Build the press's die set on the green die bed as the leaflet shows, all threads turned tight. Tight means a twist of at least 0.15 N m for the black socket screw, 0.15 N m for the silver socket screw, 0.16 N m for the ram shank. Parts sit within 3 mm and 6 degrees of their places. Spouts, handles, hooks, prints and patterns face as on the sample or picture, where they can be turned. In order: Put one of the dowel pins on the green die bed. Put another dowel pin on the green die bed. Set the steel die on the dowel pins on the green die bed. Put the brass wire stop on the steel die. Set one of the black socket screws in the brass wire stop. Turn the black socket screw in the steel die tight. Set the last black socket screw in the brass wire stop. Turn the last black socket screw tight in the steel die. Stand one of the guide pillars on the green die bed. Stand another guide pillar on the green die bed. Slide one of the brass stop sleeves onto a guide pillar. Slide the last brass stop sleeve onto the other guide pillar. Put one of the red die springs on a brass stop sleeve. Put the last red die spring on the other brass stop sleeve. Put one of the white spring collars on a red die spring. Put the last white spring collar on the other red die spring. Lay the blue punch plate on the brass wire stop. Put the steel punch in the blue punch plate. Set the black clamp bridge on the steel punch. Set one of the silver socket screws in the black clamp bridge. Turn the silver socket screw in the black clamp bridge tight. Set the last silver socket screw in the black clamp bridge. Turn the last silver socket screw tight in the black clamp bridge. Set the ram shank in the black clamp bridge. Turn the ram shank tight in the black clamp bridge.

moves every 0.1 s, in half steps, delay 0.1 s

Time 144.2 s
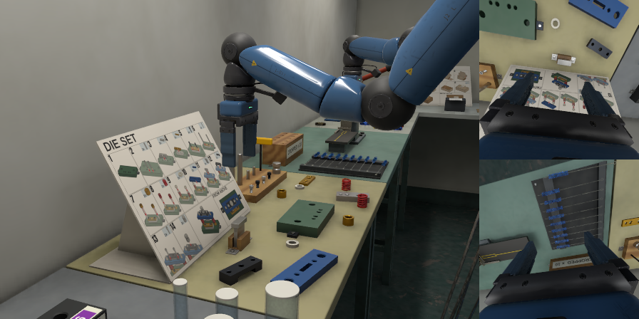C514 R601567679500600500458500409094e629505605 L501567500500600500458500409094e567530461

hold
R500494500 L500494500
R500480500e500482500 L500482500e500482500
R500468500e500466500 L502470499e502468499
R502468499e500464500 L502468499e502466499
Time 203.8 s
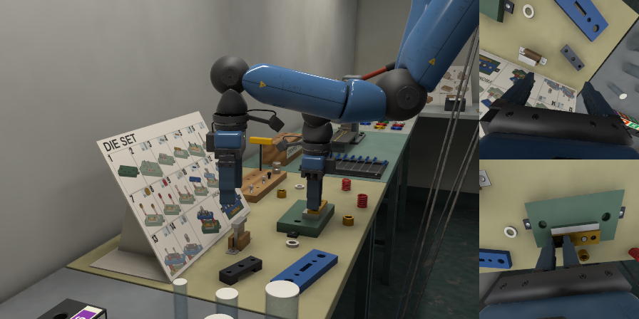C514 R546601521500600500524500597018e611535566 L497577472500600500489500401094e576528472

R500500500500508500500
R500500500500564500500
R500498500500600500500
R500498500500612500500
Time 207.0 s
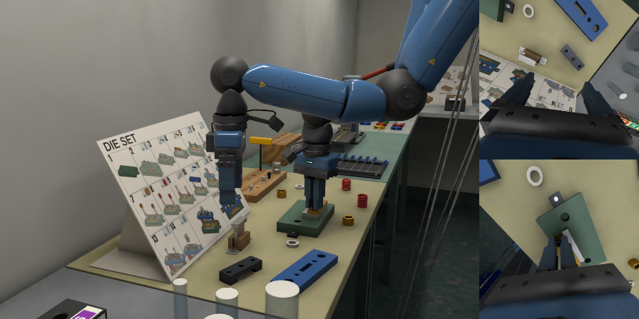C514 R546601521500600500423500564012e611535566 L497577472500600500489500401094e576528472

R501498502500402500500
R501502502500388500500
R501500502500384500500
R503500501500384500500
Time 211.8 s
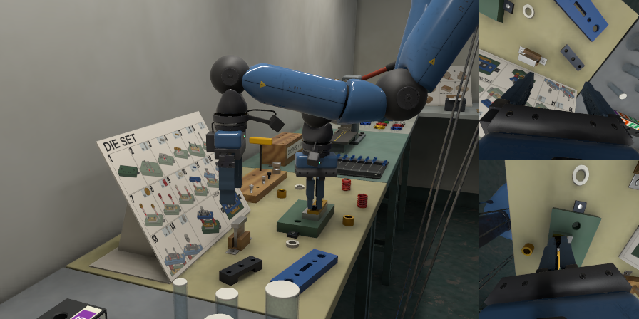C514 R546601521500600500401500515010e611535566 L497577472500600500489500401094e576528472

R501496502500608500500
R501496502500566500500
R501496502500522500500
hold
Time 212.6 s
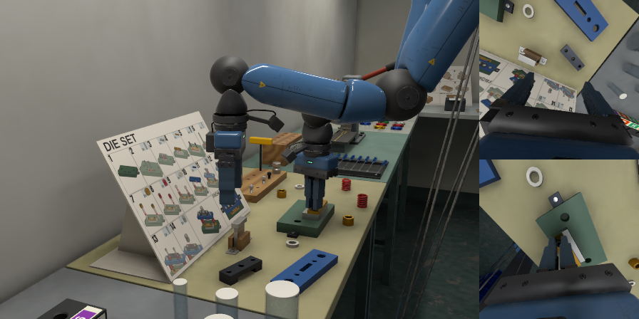C514 R546601521500600500424500565010e611535566 L497577472500600500489500401094e576528472

R501496502500400500500
R501498502500384500500
R501500502500384500500
R500500500500386500500
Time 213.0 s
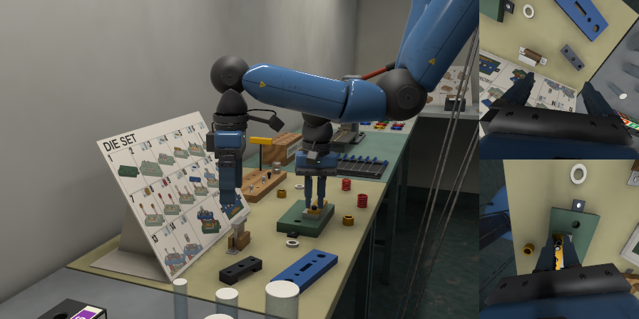C514 R546601521500600500400500495018e611535566 L497577472500600500489500401094e576528472

R502500499500384500500
R502500499500384500500
R500500500500386500500
R500500500500384500500
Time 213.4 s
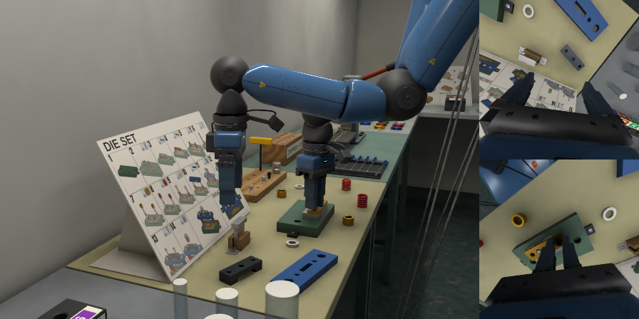C514 R546601521500600500441500420018e612535566 L497577472500600500489500401094e576528472

R500500500500384500500
R500500500500384500500
R500498500500384500500
R500498500500384500500
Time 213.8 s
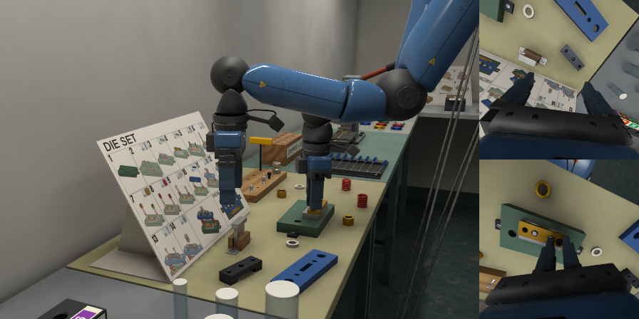C514 R546601521500600500525500403018e611535566 L497577472500600500489500401094e576528472

R500500500500386500500
R500500500500384500500
R500500500500384500500
R500498500500386500500
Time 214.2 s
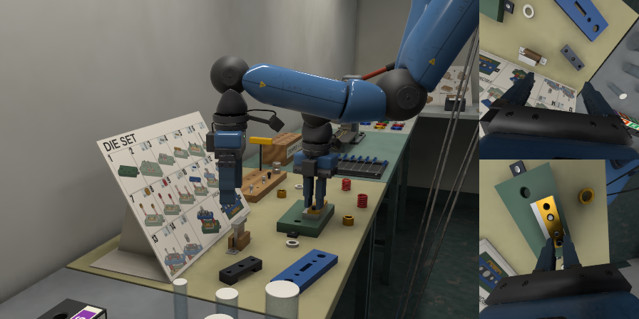C514 R546601521500600500591500459018e611535566 L497577472500600500489500401094e576528472

R500498500500384500500
R500500500501384502500
R502500499500386500500
R503500501500384500500
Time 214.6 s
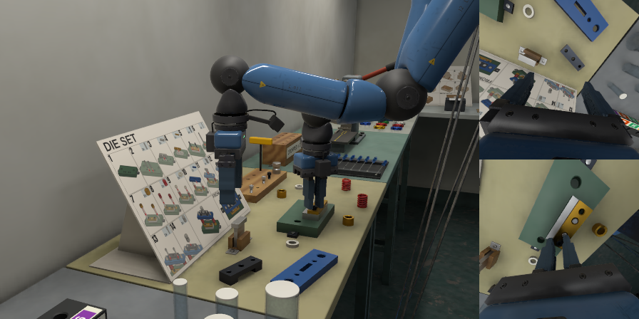C514 R546601521500600500590500544018e611535566 L497577472500600500489500401094e576528472

R501498502500384500500
R500498500500384500500
R500500500500384500500
R500500500500384500500
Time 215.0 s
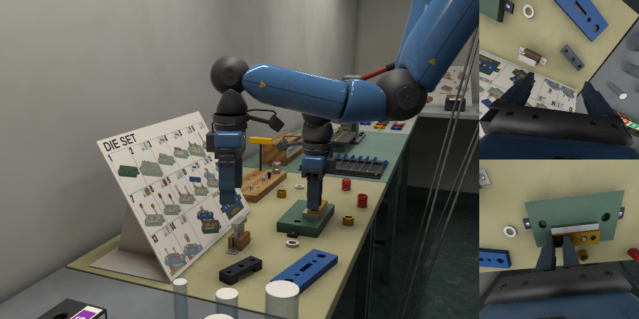C514 R546601521500600500522500598018e611535566 L497577472500600500489500401094e576528472

R500500500500396500482
hold
R500500500500508500500
R500500500500562500500
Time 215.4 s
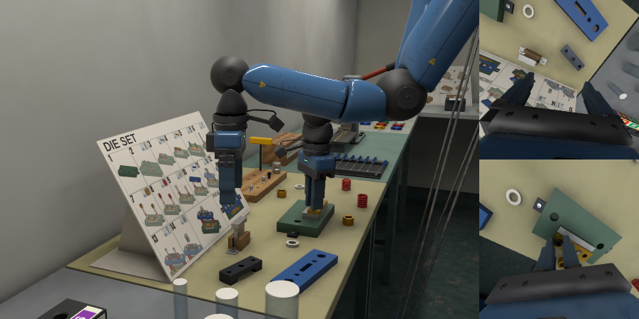C514 R546601521500600500467500595018e611535566 L497577472500600500489500401094e576528472

R500498500500596500500
R501498502500608500500
R500498500500610500500
R500498500500612500500
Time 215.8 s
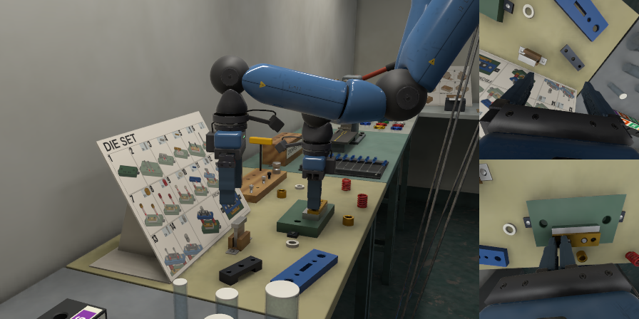C514 R546601521500600500538500593010e611535566 L497577472500600500489500401094e576528472

R500498500500612500500
R500498500500612500500
R500498500500612500500
R500498500500612500500
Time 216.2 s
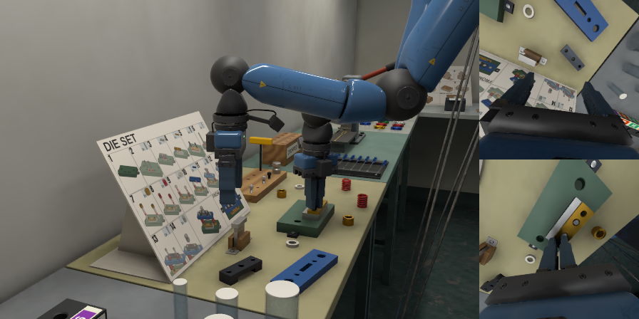C514 R546601521500600500595500532010e611535566 L497577472500600500489500401094e576528472

R500498500500610500500
R500498500500610500500
R500498500500612500500
R500498500500612500500
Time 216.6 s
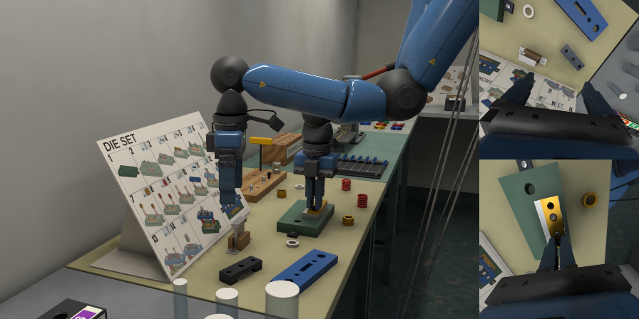C514 R546601521500600500586500449010e611535566 L497577472500600500489500401094e576528472

R500498500500610500500
R500498500500610500500
R500498500500612500500
R498498501500612500500
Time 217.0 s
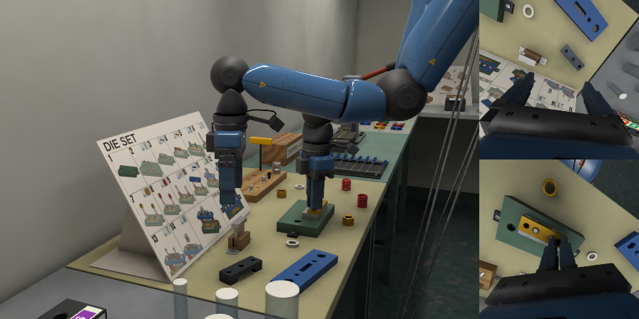C514 R546601521500600500518500402010e612535566 L497577472500600500489500401094e576528472

R498498501500612500500
R498498501500612500500
R498498501500610500500
R498498501500612500500
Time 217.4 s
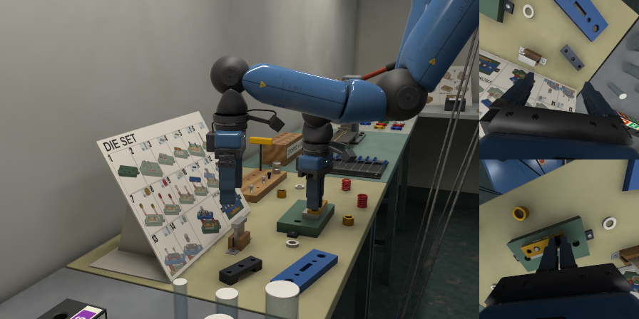C514 R546601521500600500438500422010e612535566 L497577472500600500489500401094e576528472

R500498500500606500500
R500498500500566500500
R500498500500524500500
hold
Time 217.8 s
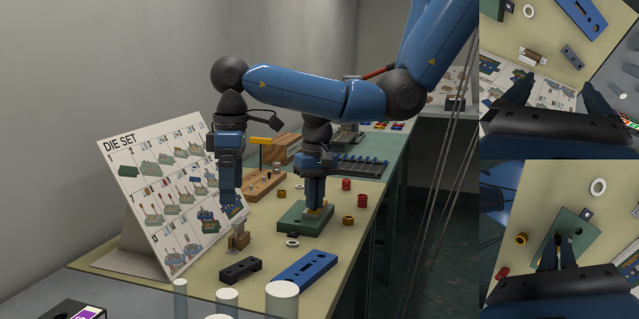C514 R546601521500600500404500471012e611535566 L497577472500600500489500401094e576528472

hold
hold
hold
R500498500500538500500
R500498500500570500500
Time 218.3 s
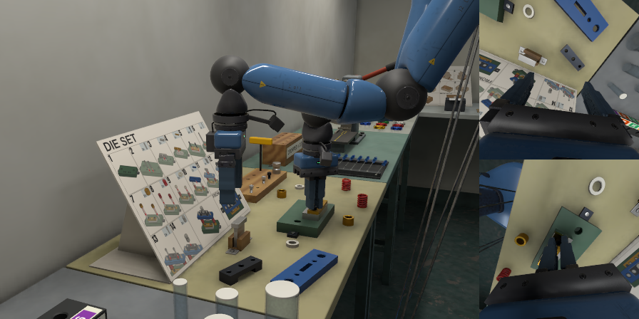C514 R546601521500600500403500476012e612535566 L497577472500600500489500401094e576528472

R500498500500552500500
hold
hold
hold
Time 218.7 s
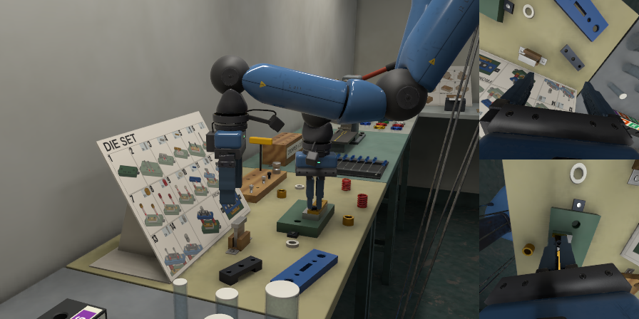C514 R546601521500600500400500507011e612535566 L497577472500600500489500401094e576528472

R499498498500538500500
R499498498500570500500
R500498500500550500500
R500498500500520500500
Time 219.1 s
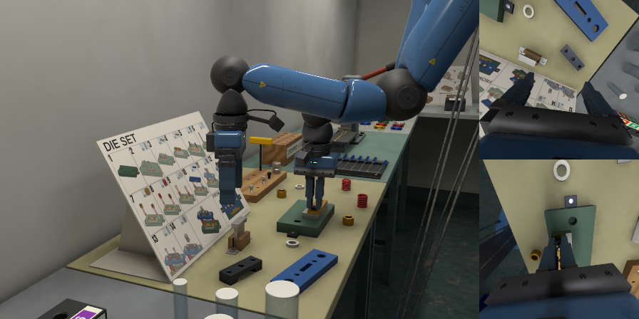C514 R546601521500600500407500536011e611535566 L497577472500600500489500401094e576528472

hold
hold
R500498500500502500511
hold
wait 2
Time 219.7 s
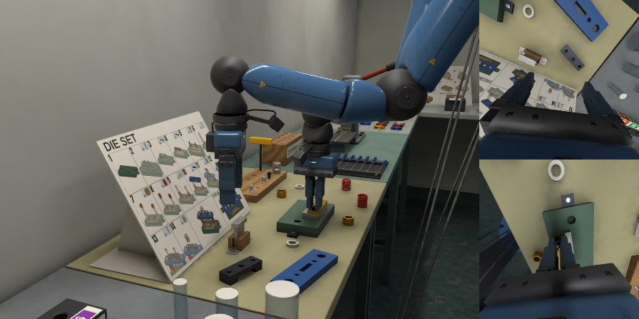C514 R546601521500600500408500539011e612535566 L497577472500600500489500401094e576528472

hold
hold
R501496502500498500506
R500474507500484500500
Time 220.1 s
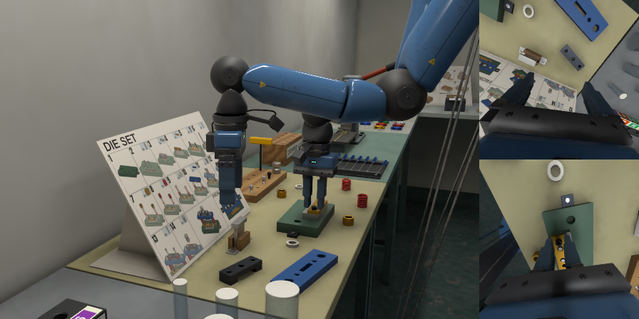C514 R546601521500600500408500540028e611535566 L497577472500600500489500401094e576528472

R496454516500468500500
R490456541500456500500
R483470571502450499500
R477486596502448499500
